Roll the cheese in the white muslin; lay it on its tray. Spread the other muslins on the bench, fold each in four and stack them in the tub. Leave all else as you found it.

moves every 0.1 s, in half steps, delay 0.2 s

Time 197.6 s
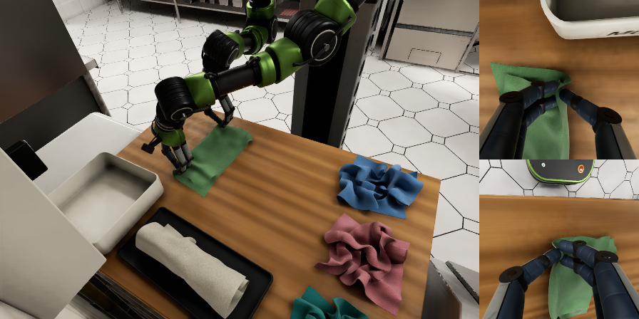C546 R476644430517596478590475464000t500493643i512508645m488508645e512606514 L448644384505599487421512560000t500509643i512491645m488494645e537573416

Rt500497501i500502501m500502501 Lt500507502i500494501m500492502
Lt500504501i500496501m500496501
R502498501t500498500i500503500m500502500 Lt500504500i500496500m500496500
L502496501i500497500
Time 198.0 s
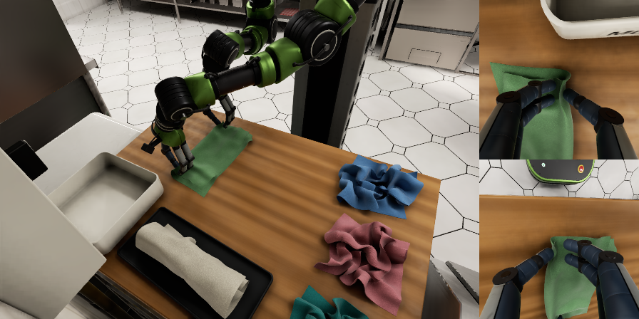C546 R476644430517596478590475463014t500484646i512515647m488515647e512606514 L448644384505599487421512560011t500515645i512487646m488486647e537573416

R499494502t500496500i500505500m500505500 L499494502t500505500i500495500m500495500
R495490504 L497488505
R494478506t500495500i500505500m500506500 L494478506t500505500i500494500m500494500
R493462507t500496500m500504500 L494462506i500496500m500496500
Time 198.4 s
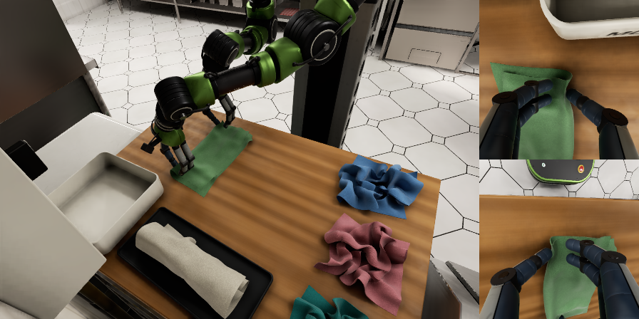C546 R475644431517596478590475464020t500481646i512518647m488518647e512606514 L448644384505599487421512560020t500519645i512482646m488482647e537573416

R494446501498494503500t500496500i500504500m500504500 L503446502501494503500t500504500i500496500m500496500
R501436491496482509500 L522436495501486503500
R506436480495470516500t500498500i500502500m500502500 L543436489501478506500t500502500i500498500m500498500
R511446472495462518500 L559446483503472507500
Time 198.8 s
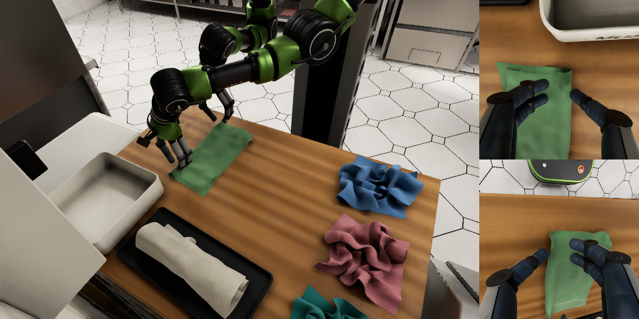C546 R474638431517596478590476465029t500476646i512523647m488523647e512606513 L447638384504599487420511560030t500524645i512477647m488477647e537573416

R512458467496458521500t500499500i500501500m500501500 L564458482503468507500t500501500i500499500m500499500
R513470465497456519500 L567470481505468508500
R514478464497456519500t500499500i500501500m500501500 L568478479503466507500t500501500i500499500m500499500
R515484462498456518500i500501500 L573484478506466506500
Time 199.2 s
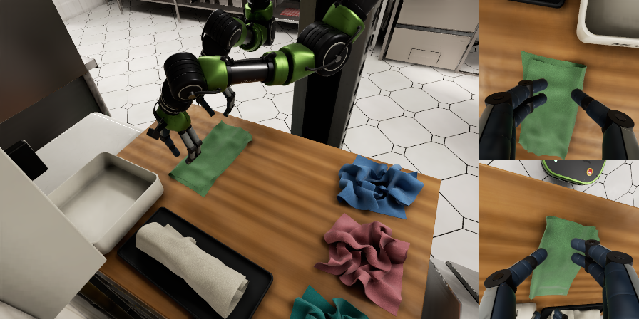C546 R475630427512597479597484484032t500475646i512524647m488524647e511606512 L455630382503599489412508547033t500525646i512476647m488476647e545582418

R517490459498454518500t500498500i500502500m500502500 L578490479506464506500t500502500i500498500m500498500
R519492455499454516500m500501500 L584492476506462506500t500501500
R521494452500454514500m500502500 L589494476505460508500t500502500
R524494449503454514500t500499500i500501500m500501500 L592494476505458508500t500501500i500499500m500499500
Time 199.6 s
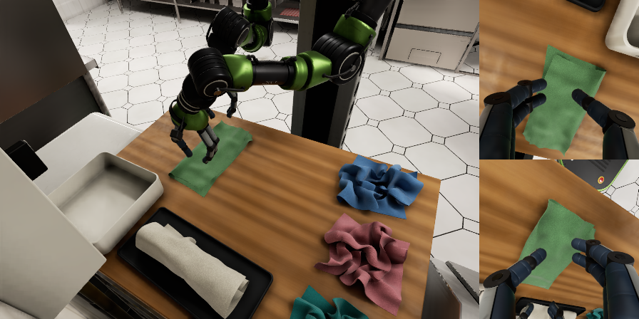C546 R477628421508598480599494508035t500473646i512526647m488526647e509606510 L466628379500600492405503530035t500527646i512474647m488474647e555589419

R526494445504454512500t500499500i500501500m500501500 L596496476506458506500t500501500i500499500m500499500
R528496442505454510500i500501500 L599496476506458506500
R532496440505454508500t500499500i500501500m500501500 L603498473506456506500t500501500i500499500m500499500
R536498437505454508500 L604498474506456506500
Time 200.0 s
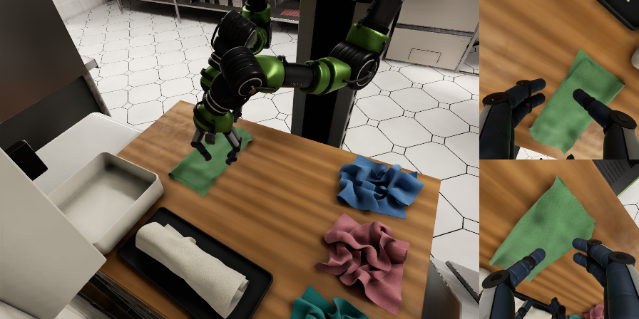C546 R480627413505599484594501533038t500472646i512527647m488527647e508607506 L480627375498600495400498508038t500528646i512473647m488473647e566596422

R539496435505452508500 L608498472507456504500
R544498431505452508500 L611498471508454503500
R554498427506452506500 L614500471506454502500
R564502422506454506500 L618502469507454500500
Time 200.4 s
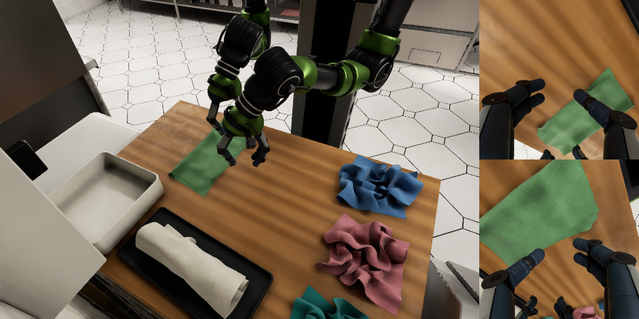C546 R485627403504599488583503556039t500471646i512527647m488528647e507607499 L496627371495600497401495484039t500529646i512473647m488473647e578601426

R577504417505454503500 L621504466506454499500
R588508411505454503500 L623508465506454499500
R594508408506456502500 L621510466506454499500
R595510411504460500500 L614510466506458499500
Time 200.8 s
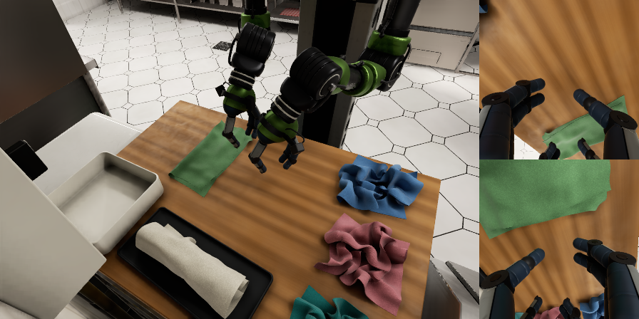C546 R496627390504600492566503575039t500471646i512527647m488528647e506606489 L514627366495600500408495460039t500529646i512473647m488473647e587604430

R587508423504466500500 L601510472504464498500
R572508439503472499500 L581508478504472498500
R551504457501480498500 L555506485501480498500
L531502492501488498500
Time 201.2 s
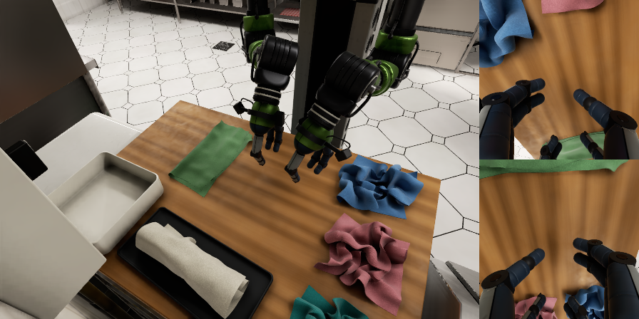C546 R510629377504600497549501587039t500471646i512527647m488528647e509604476 L532629360495600502420497441039t500529646i512473647m488473647e595606435

R513500491 L514500497
hold
hold
hold
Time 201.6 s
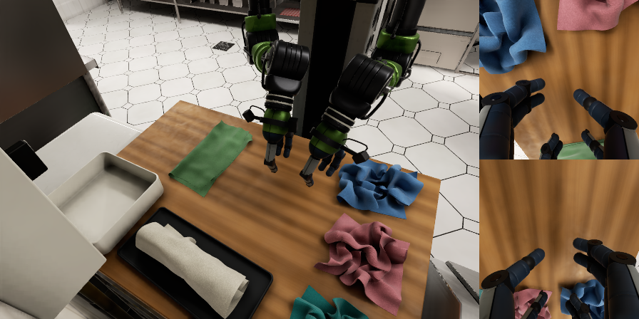C546 R515629373505600498543500590039t500471646i512527647m488528647e510602471 L537630359495600502424498435039t500529646i512473647m488473647e597606436

hold
hold
L498498503
R498498503
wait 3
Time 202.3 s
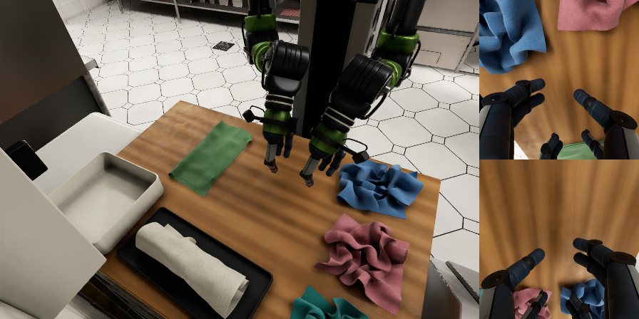C546 R515630373505600497543500590039t500471646i512527647m488528647e510603471 L537630359495600502424498435039t500529646i512473647m488473647e597606436

hold
B500498500
B500490500
B500477500
B500463500
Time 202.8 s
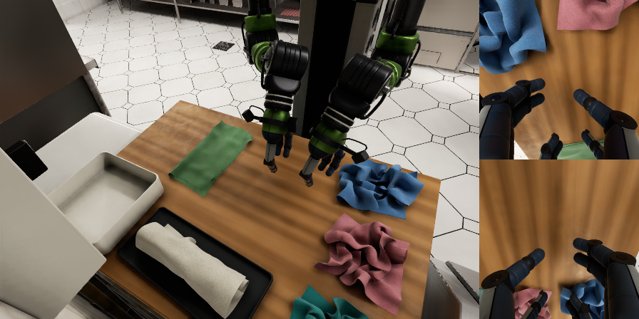C546 R515629373505600497543500590039t500471646i512527647m488528647e510603471 L537630359495600502424498435039t500529646i512473647m488473647e597606437

B500452500
B500443500
B500437500
L502498501 B500434500
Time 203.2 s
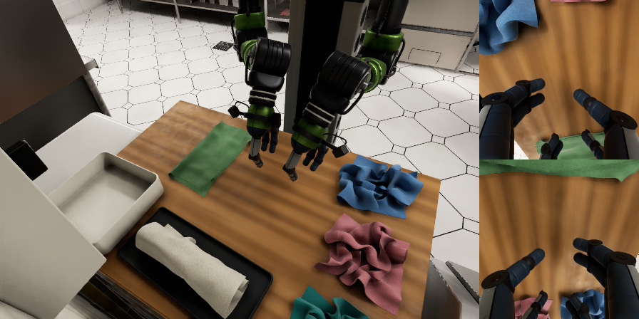C546 R504630379504600498543500590039t500471646i512527647m488528647e498603478 L526630365495600503424498435039t500529646i512473647m488473647e585606443

B500433500
B500436500
B500441500
R502500501 B500449500
